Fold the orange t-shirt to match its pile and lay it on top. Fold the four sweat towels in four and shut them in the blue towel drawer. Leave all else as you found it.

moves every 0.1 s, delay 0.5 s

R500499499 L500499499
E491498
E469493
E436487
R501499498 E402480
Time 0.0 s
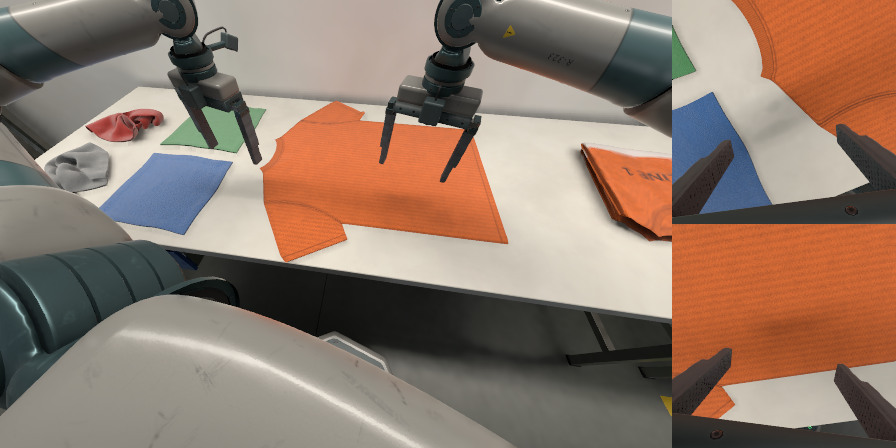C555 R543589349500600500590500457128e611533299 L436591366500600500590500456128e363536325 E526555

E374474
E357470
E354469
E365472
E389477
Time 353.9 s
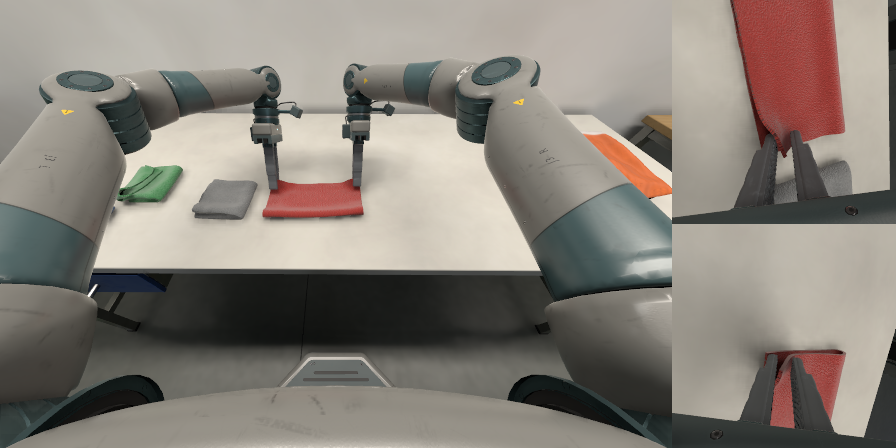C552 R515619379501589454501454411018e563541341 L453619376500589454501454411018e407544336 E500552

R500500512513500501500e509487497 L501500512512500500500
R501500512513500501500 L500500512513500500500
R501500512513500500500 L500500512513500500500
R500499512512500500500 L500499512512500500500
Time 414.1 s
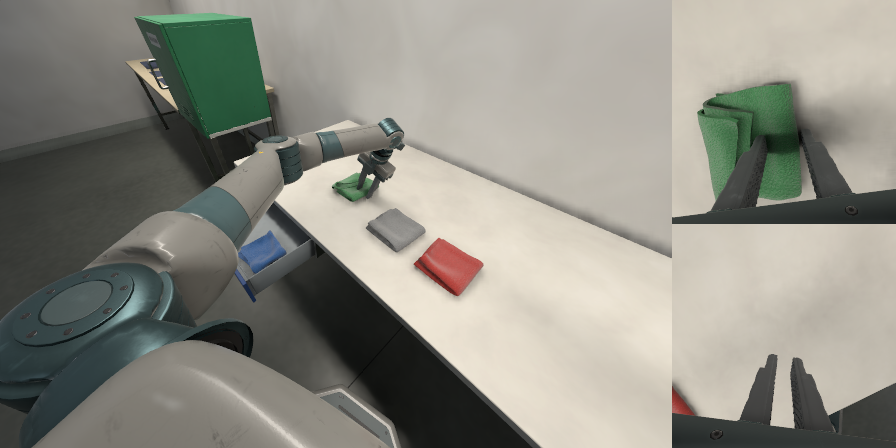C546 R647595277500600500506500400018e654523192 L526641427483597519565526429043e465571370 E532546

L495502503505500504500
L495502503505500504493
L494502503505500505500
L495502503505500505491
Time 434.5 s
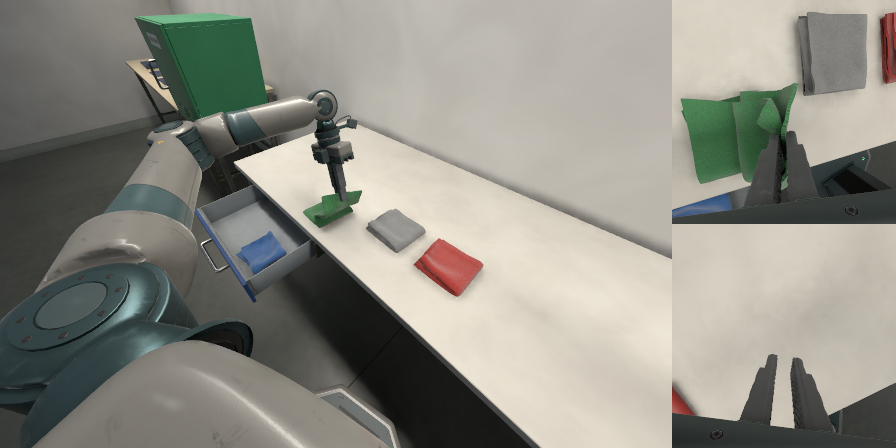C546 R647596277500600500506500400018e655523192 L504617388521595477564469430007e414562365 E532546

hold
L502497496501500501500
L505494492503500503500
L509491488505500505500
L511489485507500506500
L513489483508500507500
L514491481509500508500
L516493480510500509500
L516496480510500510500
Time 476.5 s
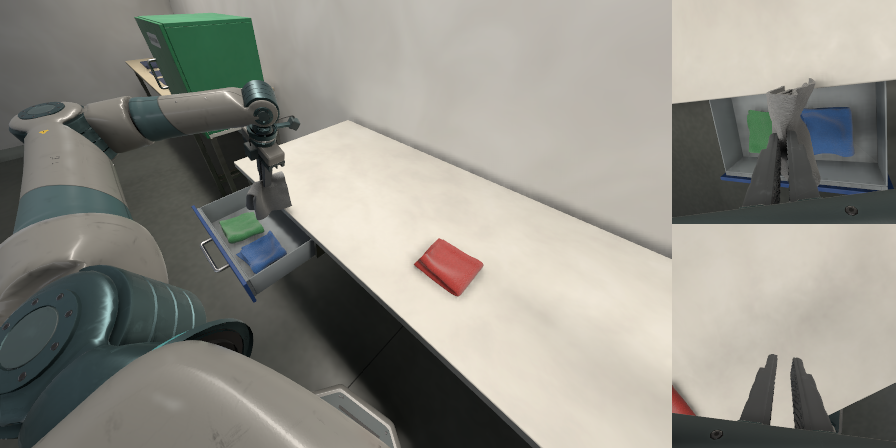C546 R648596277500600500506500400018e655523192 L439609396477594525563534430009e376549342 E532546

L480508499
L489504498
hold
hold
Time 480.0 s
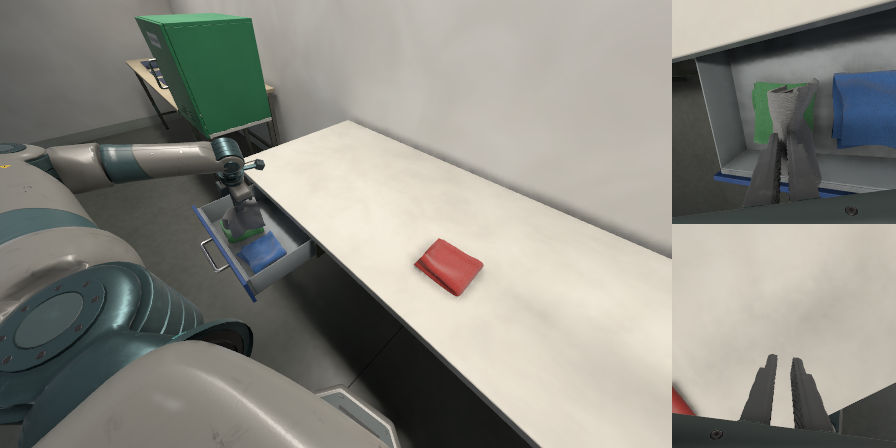C546 R648596277500600500506500400018e655523192 L412639400473592529562540432009e365556329 E532546

L520512477502499502500
L519513478
L518515479
L517516480e513501516
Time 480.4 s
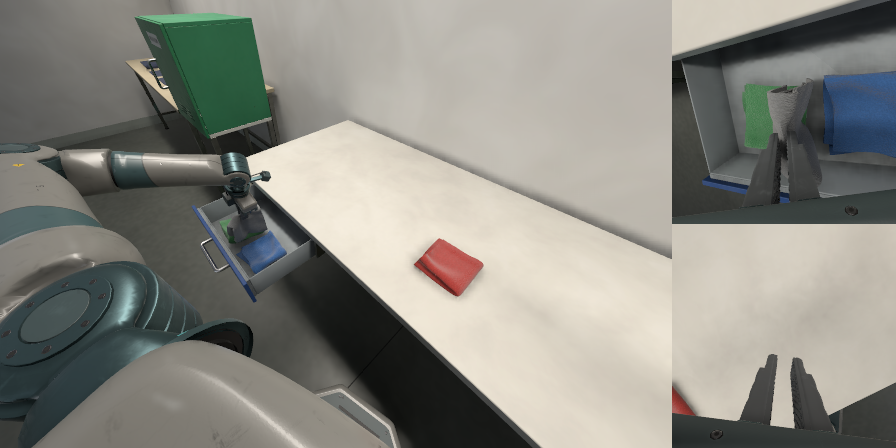C546 R648596277500600500506500400018e655523192 L416644395471590532561543433009e366557331 E532546

L516517480
L517517481
L517518480499500499500
L517519481
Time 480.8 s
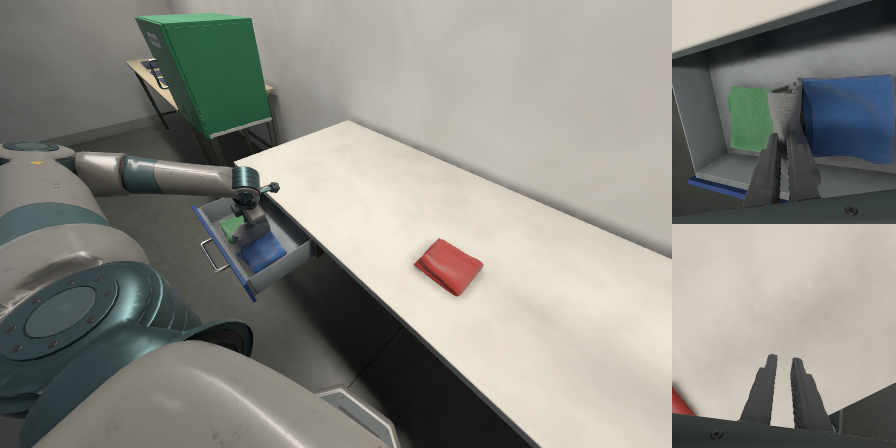C546 R648596277500600500506500400018e655523192 L422648389470589533560545434009e370558335 E532546

L516520481498500498500
L516520482497500497500
L515521482497500497500
L513520484497500497500
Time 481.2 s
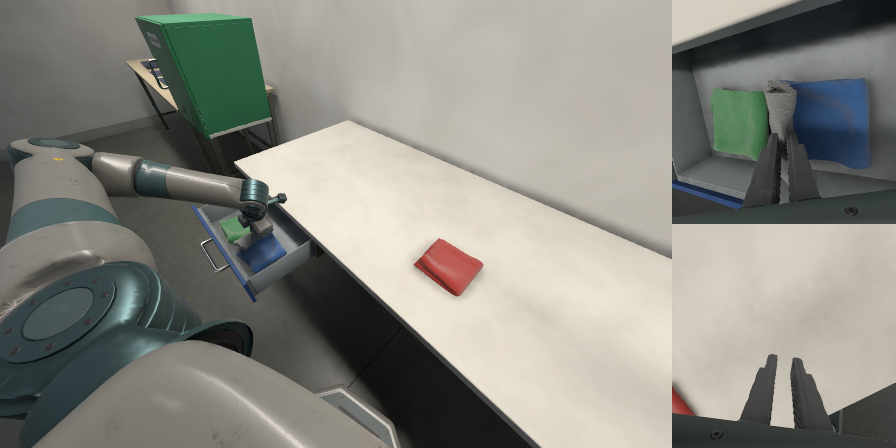C546 R648596277500600500506500400018e655523192 L428654383470589533560545434009e373559339 E532546

L512520485497500497500
L509517488
L507514491498500498500
L505509494498500498500
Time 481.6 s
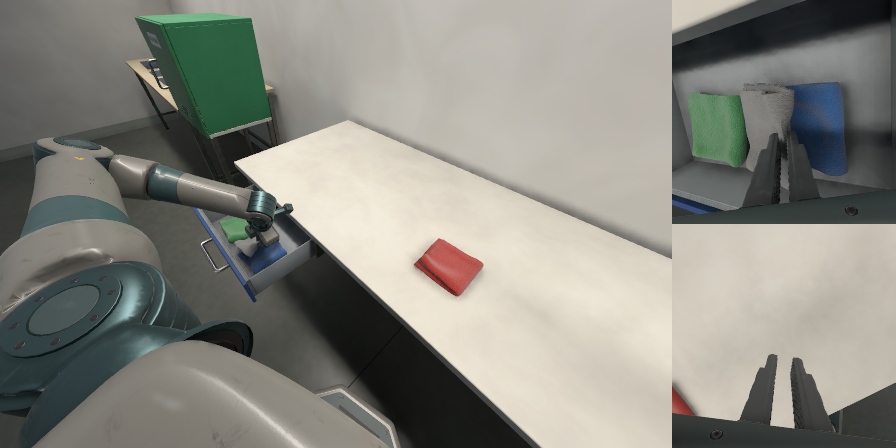C546 R648596277500600500506500400018e655523192 L433661377472591531561542433009e377561343 E532546

hold
hold
hold
hold
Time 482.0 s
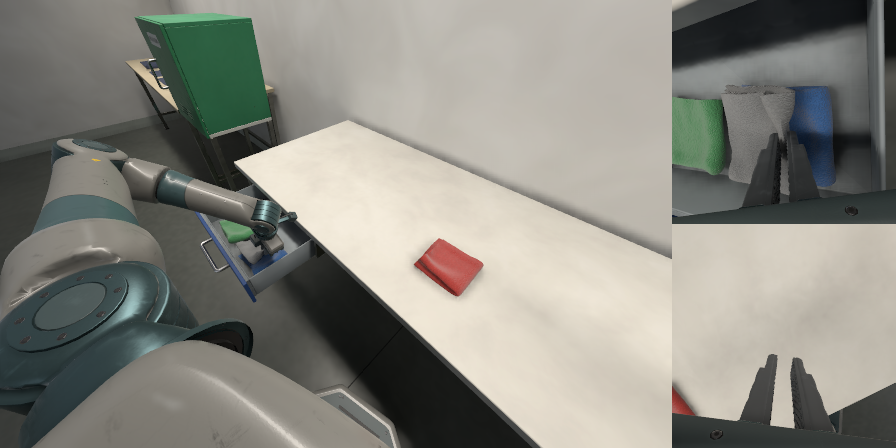C546 R648596277500600500506500400018e655523192 L436667374474592529562539432009e380563345 E532546

L501501497
L503503496500500500525
hold
L502501497
hold
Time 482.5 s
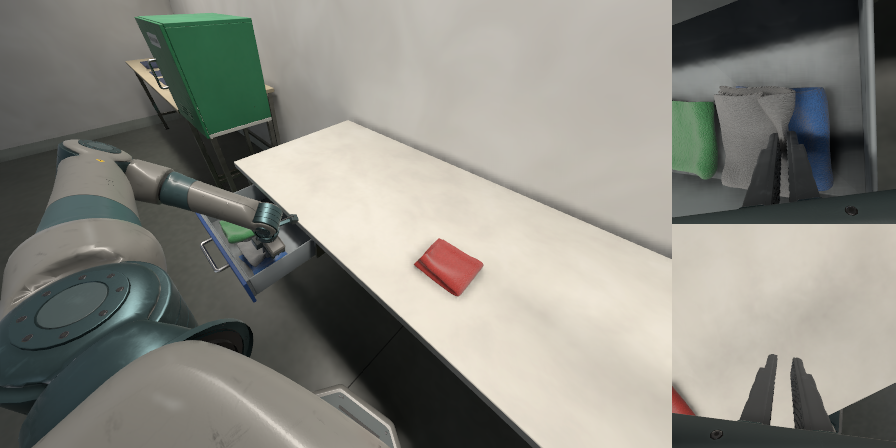C546 R648596277500600500506500400018e655523192 L437668373475593528562537431009e380563345 E532546

hold
hold
L501495498
L503490496
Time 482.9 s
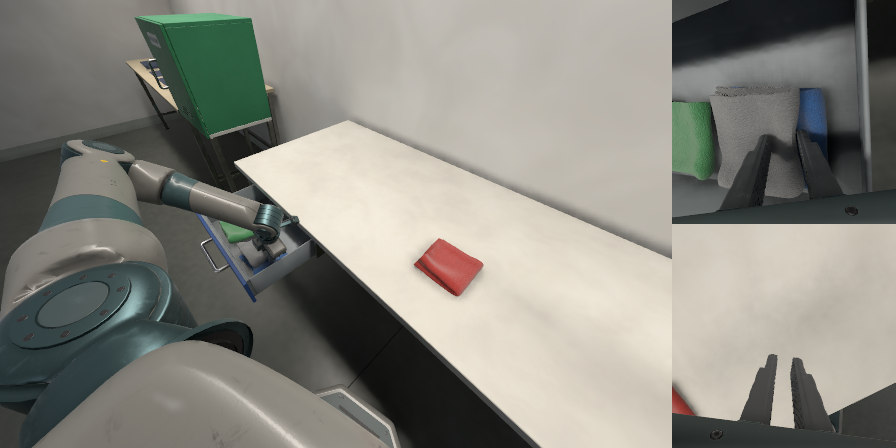C546 R648596277500600500506500400018e655523192 L437669372475593528562537431034e381564346 E532546

L505481492
L507474490
L508469490
L508466492
L507465493
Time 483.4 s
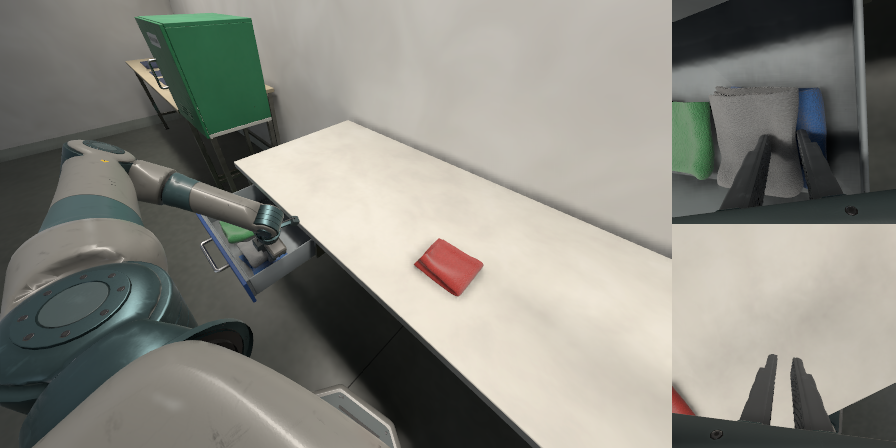C546 R648596277500600500506500400018e655523192 L438668372475593528562537431034e381563346 E532546

L507465495499500499500e498487499
L507465496e498487499
L508465497499500499500
L508464498499500499500
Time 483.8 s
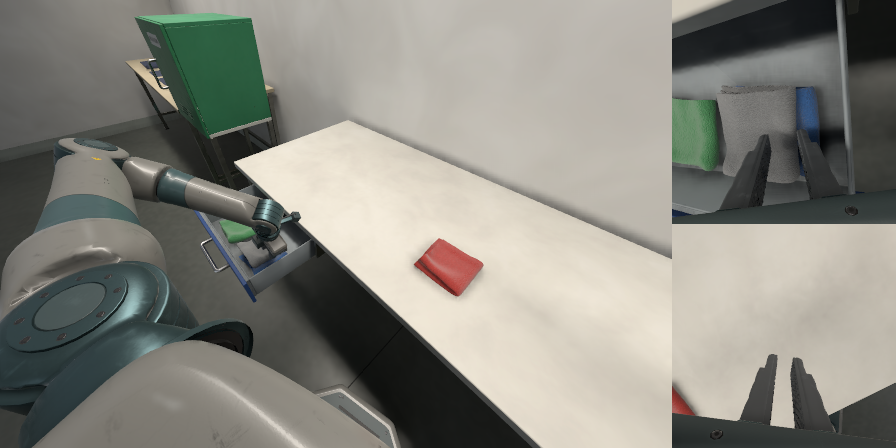C546 R648596277500600500506500400018e655523192 L440660369475593528562537431034e380561345 E532546

L508465499498500499500
L506470500
L504477500
L503485500
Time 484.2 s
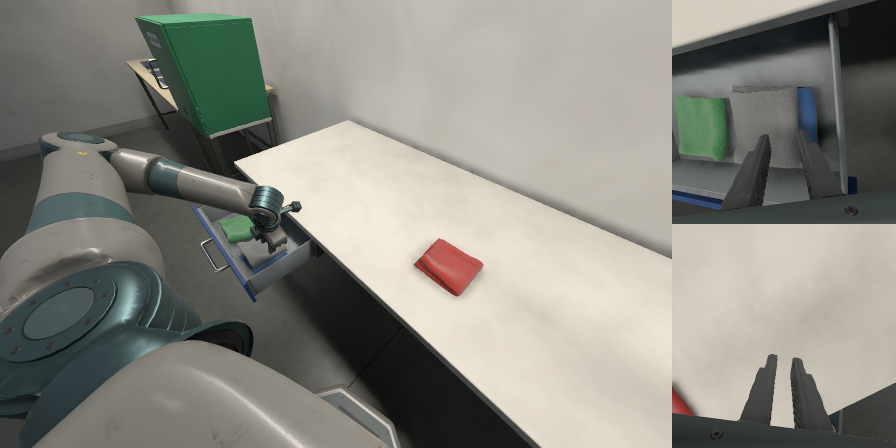C546 R648596277500600500506500400018e655523192 L443647368476593527563536431034e379558344 E532546

hold
hold
hold
hold
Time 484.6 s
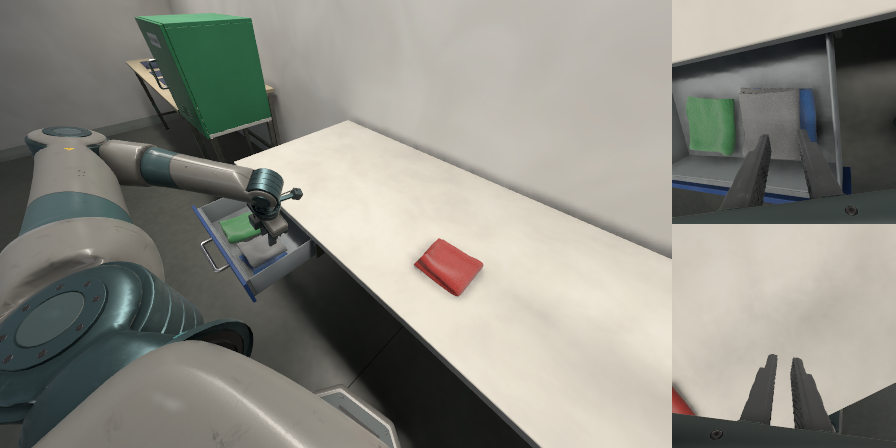C546 R648596277500600500506500400018e655523192 L445639368477594526563534430034e378555344 E532546

L506493498500500499500
L514486497
L525478495499500499500
L533472494499500499500
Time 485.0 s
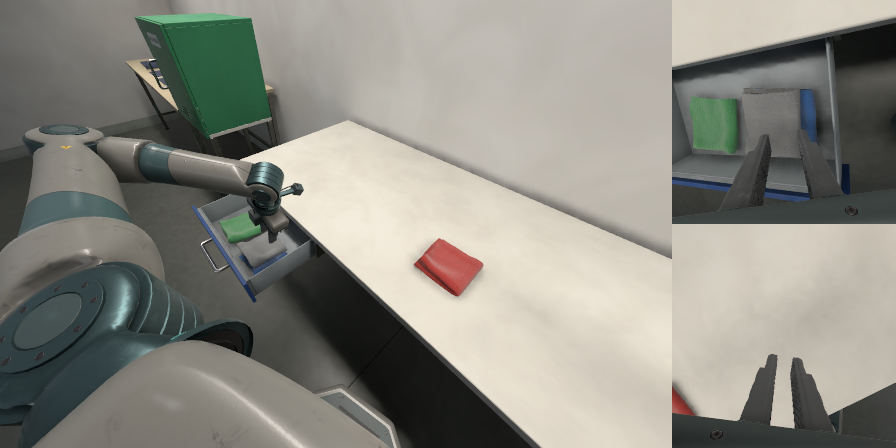C546 R648596277500600500506500400018e655523192 L445637368477594525563534430034e378555344 E532546

L542470493498500499500
L548469492498500498500e545482531
L552473490e552481533
L555477489e556481533
L557481489499500499500
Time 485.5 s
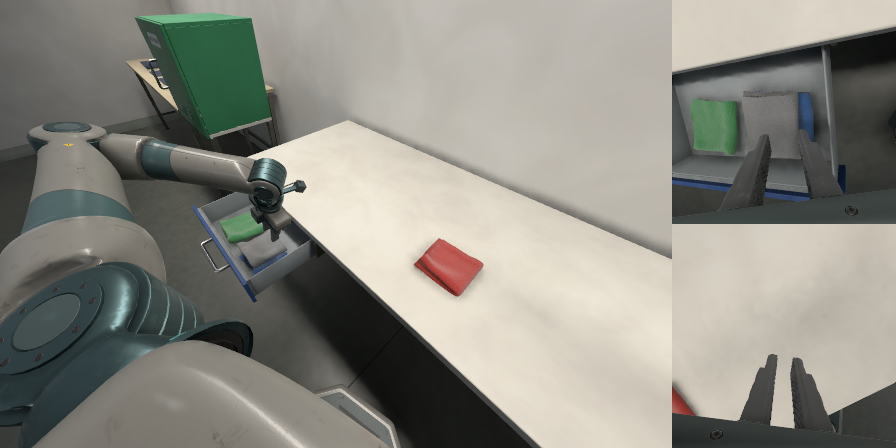C546 R648596277500600500506500400018e655523192 L450633367478594525563533430034e383553348 E532546

L559484489
L560485489499500499500
L561487488499500499500
L562488488
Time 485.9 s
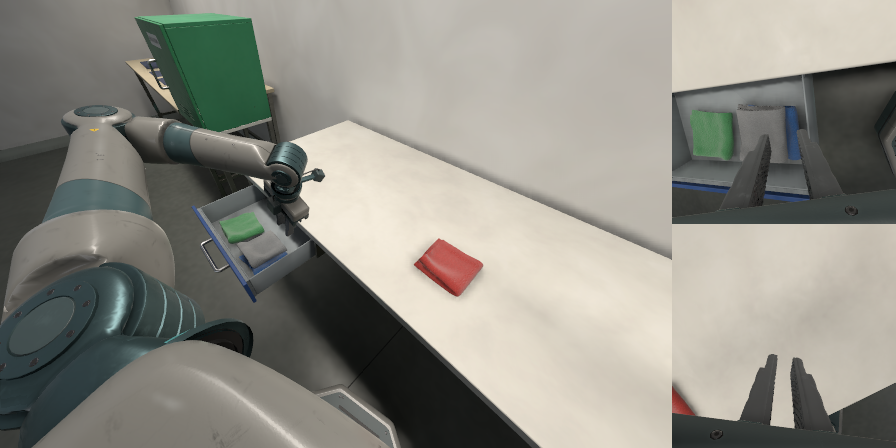C546 R648596277500600500506500400018e655523192 L464625365479595523564531430034e397548358 E532546

L562489487499500499500e570487515
L563491487
L563491486499500499500
L563493486
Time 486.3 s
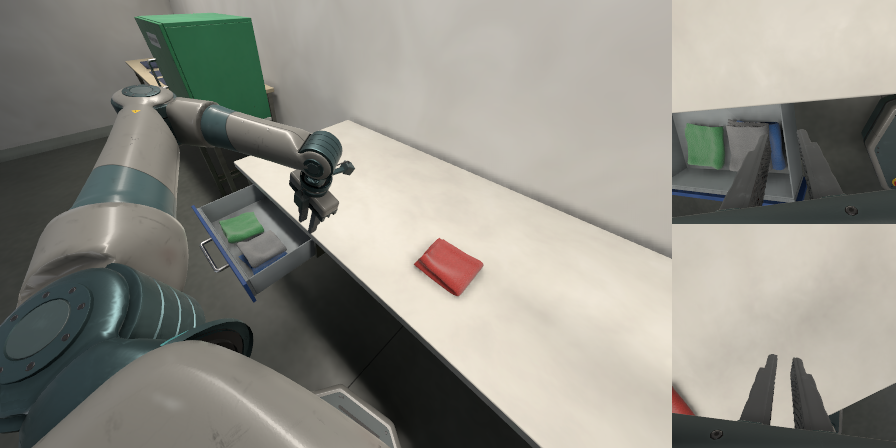C546 R647595277500600500506500400018e655523192 L483619362480595523564530429034e417543366 E532546

L563495485499500498500
L562497485
L561498484499501498503
L560499484
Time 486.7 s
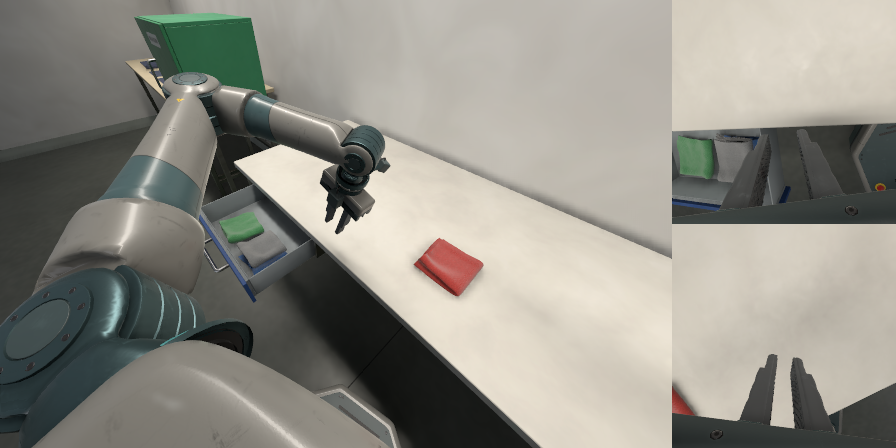C546 R647595277500600500506500400018e654523192 L502616358480596522564530429034e439540371 E532546

L559502483499502499500e560501491
L559504483499503499500
L559506482500503498504
L559508482500503498500
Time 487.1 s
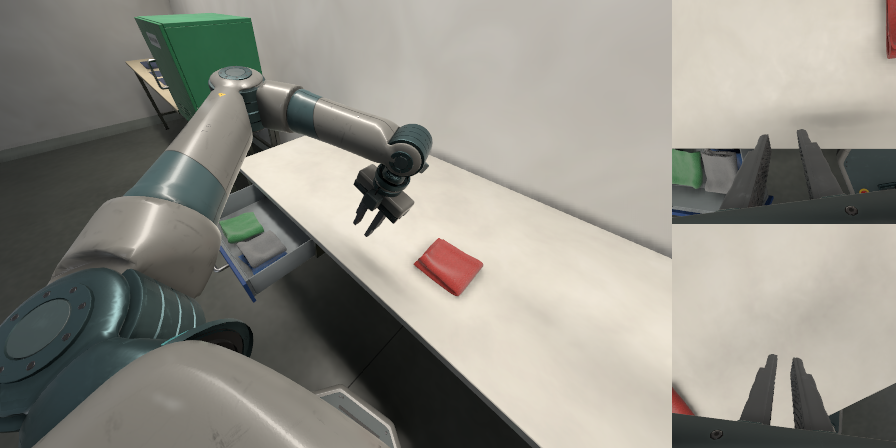C546 R647596277500600500506500400018e654523192 L522615354481596521565528429035e459539371 E532546

L558510481500503498500
L558511481
L558513480499503498503e555511477
L558515479
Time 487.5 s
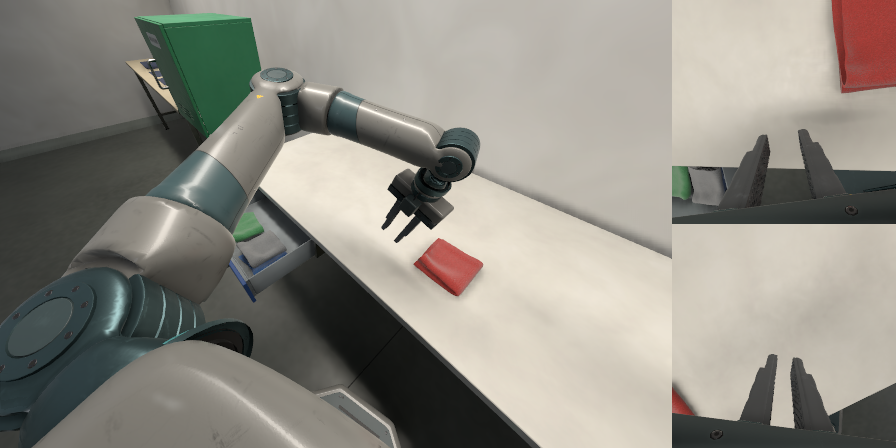C546 R647596277500600500506500400018e654523192 L541615349481596520563527428041e478540368 E532546

L557517479499503498500
L554518480
L549517481500503498500
L541515484
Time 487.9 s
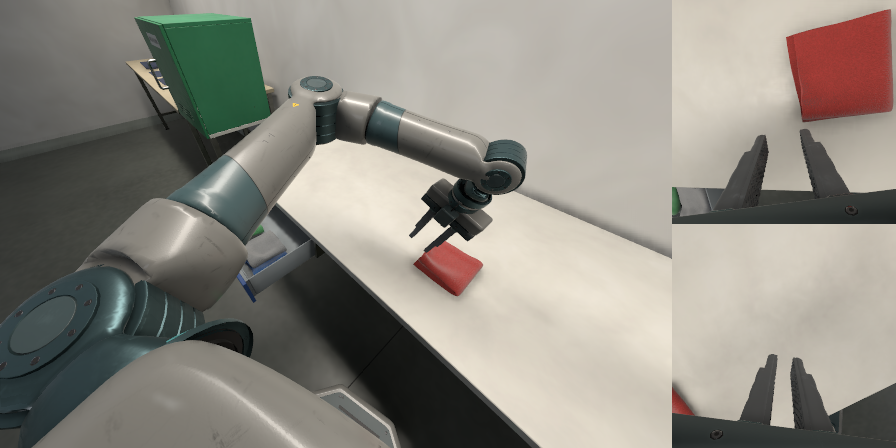C546 R647596277500600500506500400018e654523192 L559619343483596520562526426044e495543362 E532546

L532512487500502499503
L520508491500501499500
hold
hold
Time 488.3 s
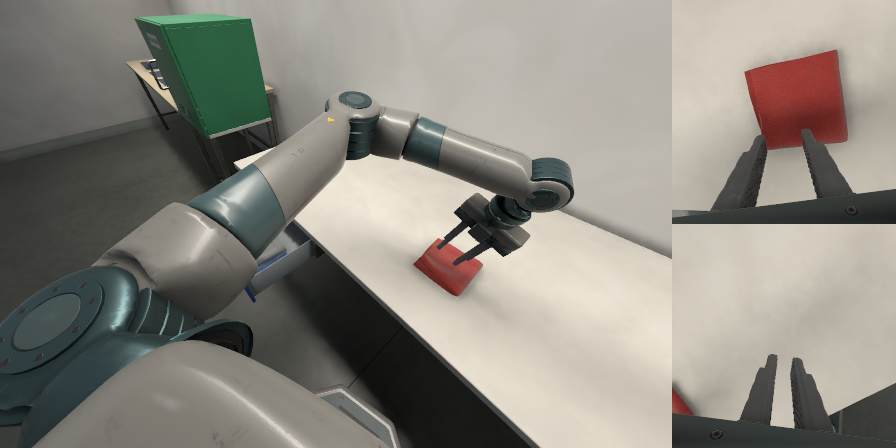C546 R647596277500600500506500400018e654523192 L577624337484597519560525424044e511548353 E532546

hold
L499499500
hold
hold
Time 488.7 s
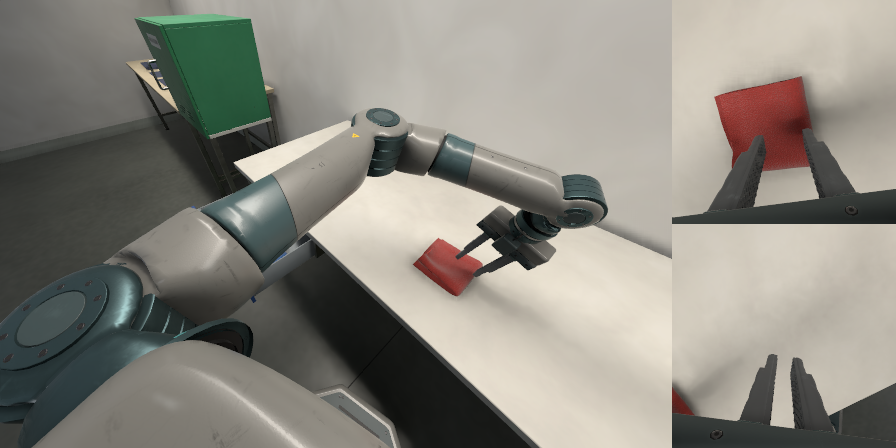C546 R647596277500600500506500400018e654523192 L587628333485597519559524423047e518551348 E532546

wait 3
L498499501
hold
hold
L498499500
hold
hold
